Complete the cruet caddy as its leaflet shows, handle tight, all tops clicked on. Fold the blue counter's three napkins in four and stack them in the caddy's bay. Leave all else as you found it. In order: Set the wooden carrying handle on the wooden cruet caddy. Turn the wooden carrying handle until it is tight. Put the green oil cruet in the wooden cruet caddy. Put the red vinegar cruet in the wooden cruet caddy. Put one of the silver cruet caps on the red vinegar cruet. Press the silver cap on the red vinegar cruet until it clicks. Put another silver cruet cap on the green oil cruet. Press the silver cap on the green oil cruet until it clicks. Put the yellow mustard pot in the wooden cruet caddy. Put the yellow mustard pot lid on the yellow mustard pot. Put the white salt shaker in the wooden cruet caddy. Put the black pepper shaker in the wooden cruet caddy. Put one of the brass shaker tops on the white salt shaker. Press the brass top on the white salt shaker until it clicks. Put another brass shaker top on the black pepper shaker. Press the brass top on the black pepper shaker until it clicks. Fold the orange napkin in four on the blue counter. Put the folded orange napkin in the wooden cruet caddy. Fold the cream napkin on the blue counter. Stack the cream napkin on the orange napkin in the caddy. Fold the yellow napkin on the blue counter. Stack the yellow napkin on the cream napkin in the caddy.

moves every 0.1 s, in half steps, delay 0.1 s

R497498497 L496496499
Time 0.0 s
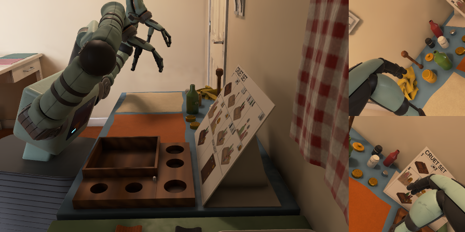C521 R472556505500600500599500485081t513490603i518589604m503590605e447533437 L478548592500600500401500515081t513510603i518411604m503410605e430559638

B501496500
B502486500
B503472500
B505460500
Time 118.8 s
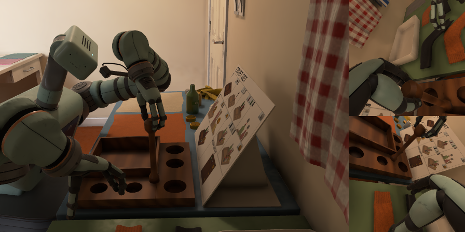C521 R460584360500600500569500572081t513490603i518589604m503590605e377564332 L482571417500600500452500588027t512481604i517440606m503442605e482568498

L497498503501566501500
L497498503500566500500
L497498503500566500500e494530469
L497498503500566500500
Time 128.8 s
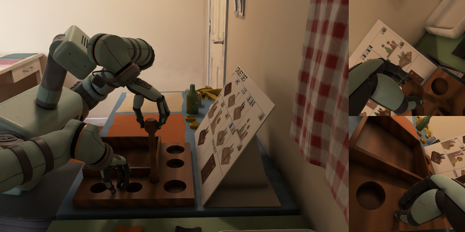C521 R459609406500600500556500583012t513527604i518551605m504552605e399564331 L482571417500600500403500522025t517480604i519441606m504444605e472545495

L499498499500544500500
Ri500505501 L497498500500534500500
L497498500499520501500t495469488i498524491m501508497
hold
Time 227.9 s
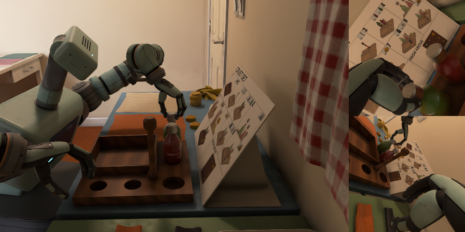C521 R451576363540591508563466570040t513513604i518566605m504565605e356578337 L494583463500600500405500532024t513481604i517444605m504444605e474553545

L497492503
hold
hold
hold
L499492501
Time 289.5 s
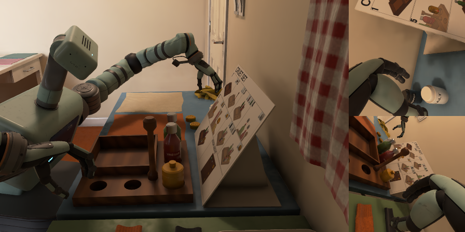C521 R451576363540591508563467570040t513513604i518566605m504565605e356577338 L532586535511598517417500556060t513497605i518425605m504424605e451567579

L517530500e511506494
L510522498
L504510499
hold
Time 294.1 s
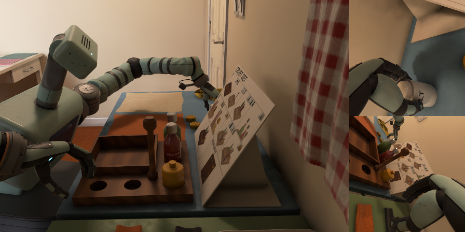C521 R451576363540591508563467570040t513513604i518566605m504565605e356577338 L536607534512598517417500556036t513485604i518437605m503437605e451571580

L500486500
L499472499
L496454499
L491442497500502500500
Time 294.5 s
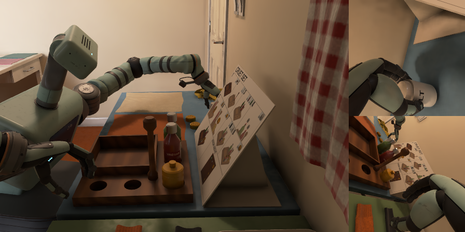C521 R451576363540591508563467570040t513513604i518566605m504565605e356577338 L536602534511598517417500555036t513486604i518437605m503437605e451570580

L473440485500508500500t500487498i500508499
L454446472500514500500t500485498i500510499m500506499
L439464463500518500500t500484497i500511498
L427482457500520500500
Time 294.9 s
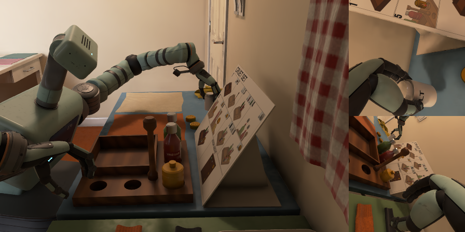C521 R451576363540591508563467570040t513513604i518566605m504565605e356577338 L527591529513598516422500563036t512485604i518438605m503437605e448567581

L423492453499522501500
L424494451499524501500i499510498m501506498
L426494450499524501500
L429494447499526501500
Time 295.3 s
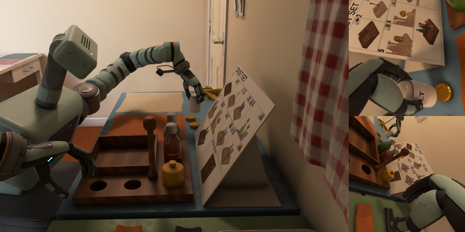C521 R451576363540591508563467570040t513513604i518566605m504565605e356577338 L511590518516598514434500576035t512485604i518438605m504437605e443565583

L431496444499526501500
L433496443500526500500
L434496439499528501500
L437496436499530501500
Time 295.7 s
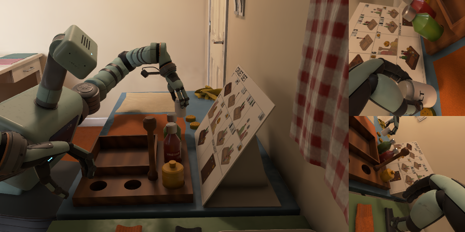C521 R451576363540591508563467570040t513513604i518566605m504565605e356577338 L497590505519598510451500587035t512485604i518438605m504437605e443564583

L441496434499530501500e532498481
L443498433499530501500e539500477
L444498431499530501500e546500470
L445498430499530501500
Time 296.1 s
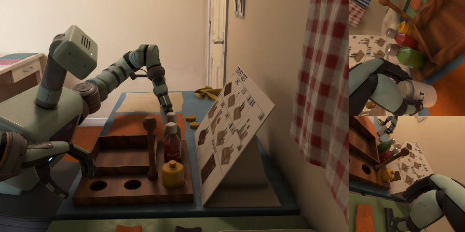C521 R451576363540591508563467570040t513513604i518566605m504565605e356577338 L485590490520598506472500596035t512485604i518438605m504437605e451564578

L447496428500528500500
L452496428500524500500
L458496426499520501500
L461496423499516501500
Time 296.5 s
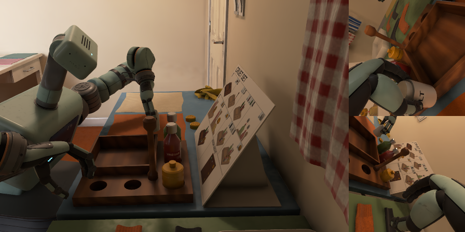C521 R451576363540591508563467570040t513513604i518566605m504565605e356577338 L475590473521598503490500600035t512485604i518438605m504437605e464563566

L465496421500512500500
L472496420499510499500
L478498417497506500500t502484497
L481498417
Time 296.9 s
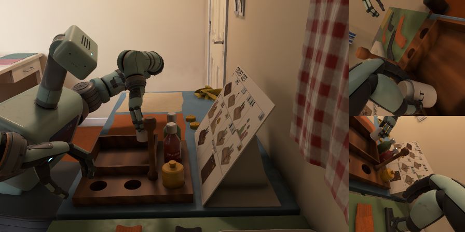C521 R451576363540591508563467570040t513513604i518566605m504565605e356577338 L469590455521598501498499600035t512485604i518438605m504437605e476560547

L483496417
L486496417
L486496417
L486496417
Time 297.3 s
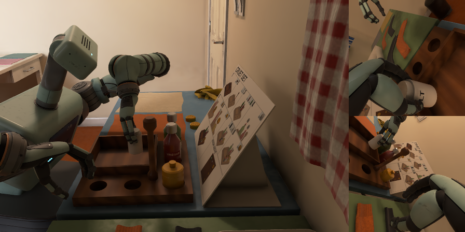C521 R451576363540591508563467570040t513513604i518566605m504565605e356577338 L466590435520598501498499600035t513485604i518438605m504437605e481557527

L489498417499496499500
L493500421499490499500
L502502441497480500500
L509504459497474500500
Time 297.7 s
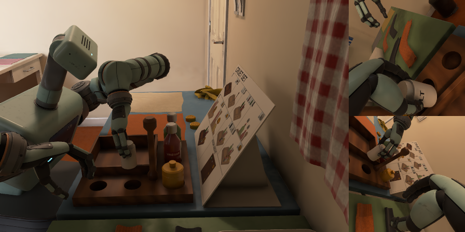C521 R451576363540591508563466570040t513513604i518566605m504565605e356577338 L464591418520598503490499599035t513485604i518438605m504437605e480554509

L512506473499474499500
L511508480499476499500
L507514487499484499500
L503522494499492499500
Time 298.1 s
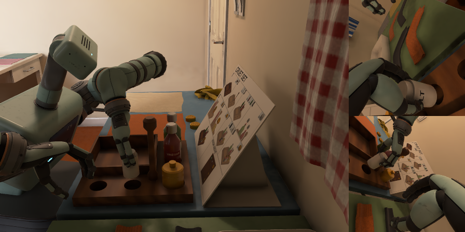C521 R451576363540591508563466570040t513513604i518566605m504565605e356577338 L467594413520598506473499596035t513485604i518438605m504437605e477552503

L501522499
L500514503
L499506504
hold
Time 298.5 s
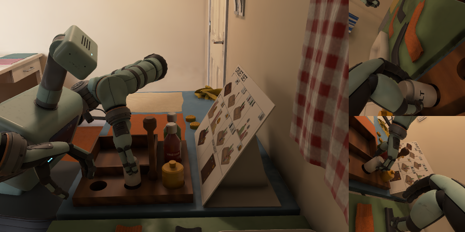C521 R451576363540591508563466570040t513513604i518566605m504565605e356577338 L467598413520598506472500596035t513485604i518438605m504437605e478554502

hold
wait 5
L499498501499500501500
L499502501497500503500
L499506501
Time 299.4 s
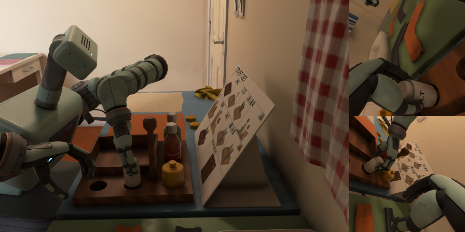C521 R451576363540591508563466570040t513513604i518566605m504565605e356577338 L467599413519598505472500596035t513485604i518438605m504437605e479555503

L497506500
L497506500
L499506501
hold
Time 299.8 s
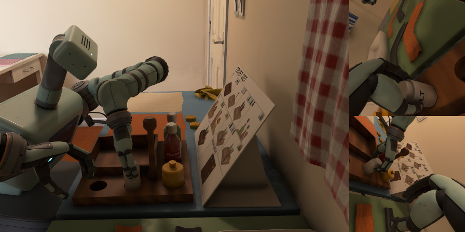C521 R451576363540591508563466570040t513513604i518566605m504565605e356577338 L467601412519598505472500596035t513485604i518438605m504437605e479556502

Lt500484497
hold
hold
L499500501
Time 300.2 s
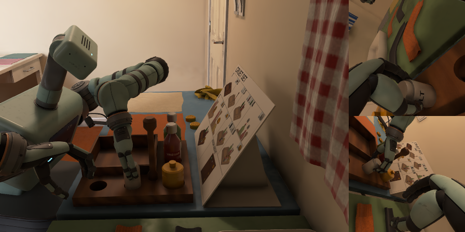C521 R451576363540591508563466570040t513513604i518566605m504565605e356577338 L467601412519598505472500596035t513485604i518438605m504437605e479556502

L499504501
L497506503
L497508503
L499506501
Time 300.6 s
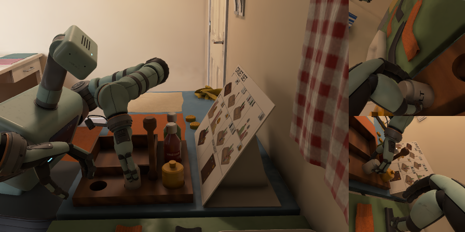C521 R451576363540591508563466570040t513513604i518566605m504565605e356577338 L467603412519598505472500596035t512485604i518438605m504437605e480557502

L499504501
L497502503
hold
hold
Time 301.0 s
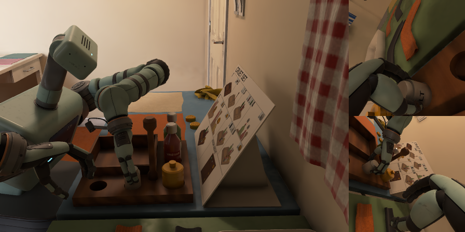C521 R451576363540591508563466570040t513513604i518566605m504565605e356577338 L467604412519598505472500596036t512486605i518438605m504437605e480558502

hold
Lt500492499i499505499m500503499
Lt499500500i500501500m500501500
Lt500501500i500499500m500499500
Lt500501500i500498500m500498500
Lt500501500i500497500m500497500
Lt500502500i500497500m500497500
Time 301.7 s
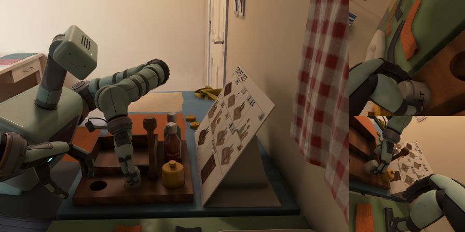C521 R451576363540591508563466570040t513513604i518566605m504565605e356577338 L467604412519598505472500596040t512488605i518436605m504435605e480558502

Lt500508500i500491500m500492500
Lt500509500i500490500m500491500
Lt501507500
hold
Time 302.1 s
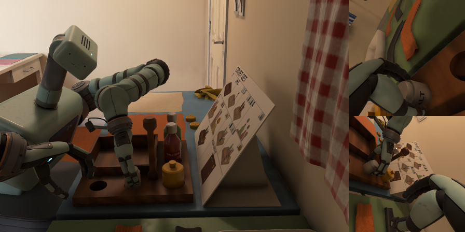C521 R451576363540591508563466570040t513513604i518566605m504565605e356577338 L467604412519598505472500596057t512496605i518426605m504426605e480558502

hold
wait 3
L499486501
L499470504
L497454506500502500500
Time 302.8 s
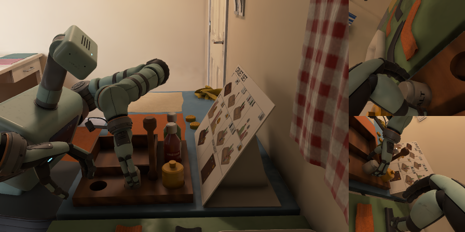C521 R451576363540591508563466570040t513513604i518566605m504565605e356577338 L467603412519598505472500596059t513497605i518425605m504425605e479556502

L496444513500508500500
L492454528500518500500
L486470545500526497500
L488480561500530497500
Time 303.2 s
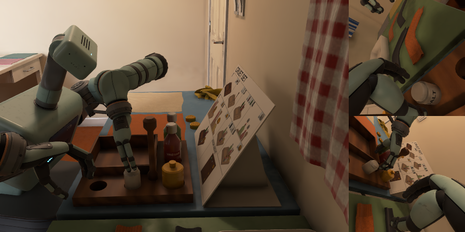C521 R451576363540591508563466570040t513513604i518566605m504565605e356577338 L466593417519598503482501598059t513497605i518425605m504425605e480554509

L492484571501528499500
L501488582501516501500
L508492592
L512496596
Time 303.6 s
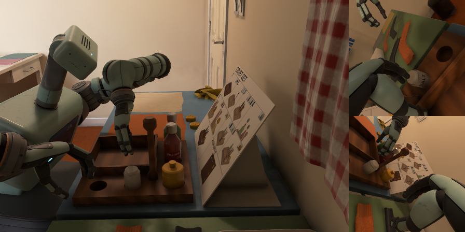C521 R451576363540591508563466570040t513513604i518566605m504565605e356577338 L465590433521598500498501600059t513497605i518425605m504425605e480557528

L515496596
L514496595
L514496595
L520496595503498500500
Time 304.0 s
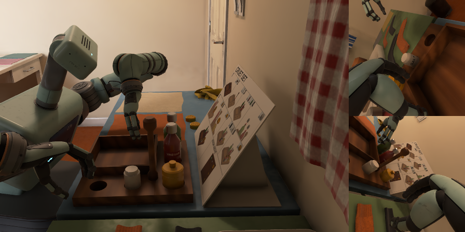C521 R451576363540591508563466570040t513513604i518566605m504565605e356577338 L469590453521598500498501600059t513497605i518425605m504425605e474560550

L525496592503496500500
L529496590501494501500
L536496589500494500500
L542496586501492499500
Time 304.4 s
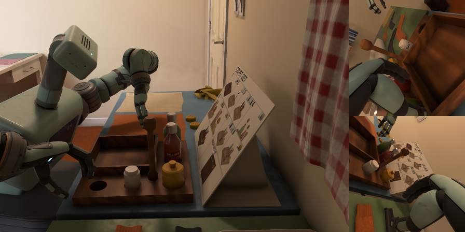C521 R451576363540591508563466570040t513513604i518566605m504565605e356577338 L475590473521598500495501600059t513497605i518425605m504425605e462564569

L545496583503488500500
L550494580501486501500
L553494577501486501500
L555494576501488499500
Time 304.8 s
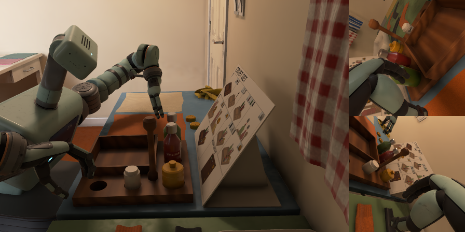C521 R451576363540591508563466570040t513513604i518566605m504565605e356577338 L485589491520598502486501599059t513497605i518425605m504425605e448565580

L555494576501488499500
L555494576501486499500
L556494574501486499500
L560494570500488500500
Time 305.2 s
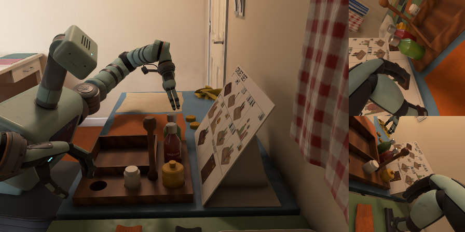C521 R451576363540591508563466570040t513513604i518566605m504565605e356577338 L498588508520598504477500597059t513497605i518425605m504425605e441565584

L563494567500488500500
L567496563501488499500
L571496559501488499500
L574496553501490499500
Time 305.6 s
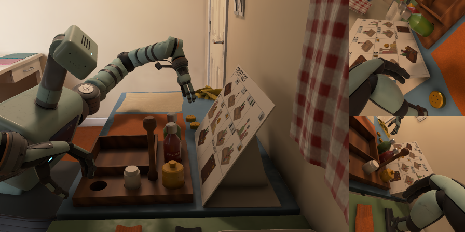C521 R451576363540591508563466570040t513513604i518566605m504565605e356577338 L513588523519598506469501595059t513497605i518425605m504425605e443566583

L577498547501492499500e548512477
L581498543501492499500e553512471
L582498539501494499500e562512462
L584498534501494499500
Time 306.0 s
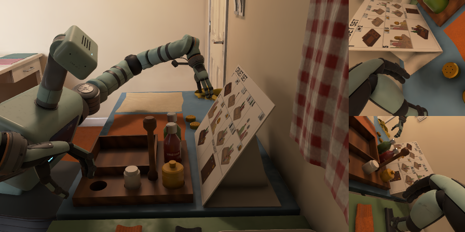C521 R451576363540591508563467570040t513513604i518566605m504565605e356577338 L530588534519598507463500593059t513497605i518425605m504425605e454569578

L584500532501494499500
L577506525503494497500
L567512518
L552516509501498499500
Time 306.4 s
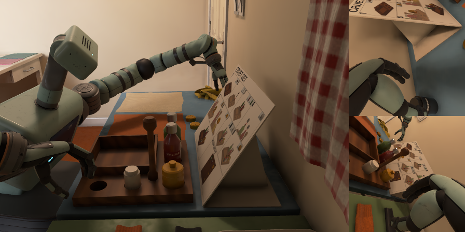C521 R451576363540591508563467570040t513513604i518566605m504565605e356577338 L548589541518598508460500592059t513497605i518425605m504425605e467571566

L540518502
L527516498
L517510497
L506504497
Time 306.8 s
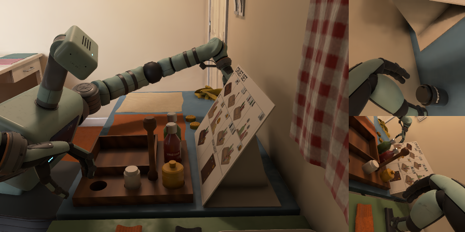C521 R451576363540591508563467570040t513513604i518566605m504565605e356577338 L556594542518598508459500591059t513497605i518425605m504425605e473572559

hold
L497496500
hold
hold
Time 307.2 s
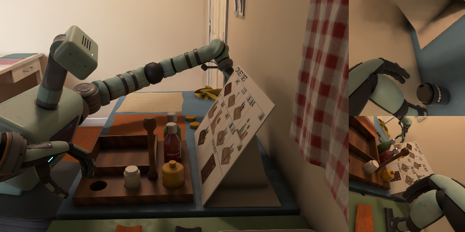C521 R451576363540591508563467570040t513513604i518566605m504565605e356577338 L557594542519598508459500591059t513497605i518425605m504425605e473572559

hold
hold
L497496497
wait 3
L494508500
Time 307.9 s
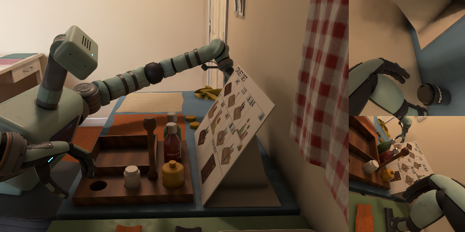C521 R451576363540591508563467570040t513513604i518566605m504565605e356577338 L557594542519598508459500591059t513497605i518425605m504425605e473572559

L494520500
L494530500
L496532501
L496532501
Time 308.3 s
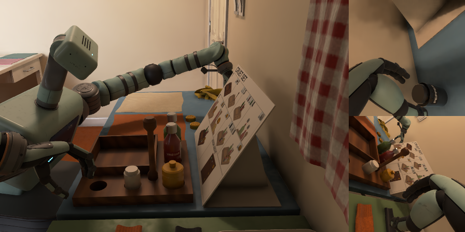C521 R451576363540591508563466570040t513513604i518566605m504565605e356577338 L557600542519598509459500591059t513497605i518425605m504425605e471576562

L496528499
L497522500
L497516500
L496508501
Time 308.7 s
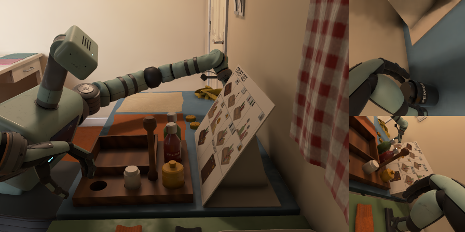C521 R451576363540591508563467570040t513513604i518566605m504565605e356577338 L557606542519598509459500591059t513497605i518425605m504425605e471579564

hold
hold
hold
Lt500496500i500505500m500505500
hold
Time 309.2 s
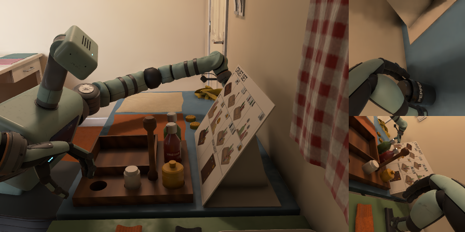C521 R451576363540591508563467570040t513513604i518566605m504565605e356577338 L557607542519598509459500591058t513496605i518426605m504426605e470579564

Lt500496500m500505500
Lt499496500i500505500m500505500
Lt499496500i500505500m500505500
Lt500496500i500505500m500505500
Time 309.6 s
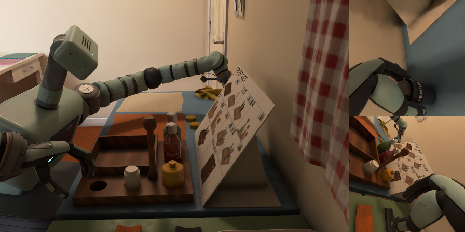C521 R451576363540591508563467570040t513513604i518566605m504565605e356577338 L557607542519598509459500591047t513492605i518432605m504433605e470579564

Lt500496500i500505500m500505500
Lt500496500i500505500m500502500
Lt500496500i500505500m500499500
Lt500496500i500505500
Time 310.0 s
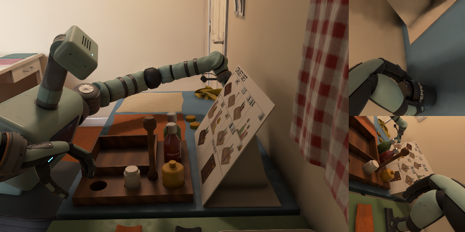C521 R451576363540591508563467570040t513513604i518566605m504565605e356577338 L557607542519598508459500591039t513488605i518438606m504435606e470579564

Li500503499m500502499
Lt501490499i499506499m500505499
Lt501483497i499509498m500507499
Li499510498m500506499
Lt501483497i500512498m500507499
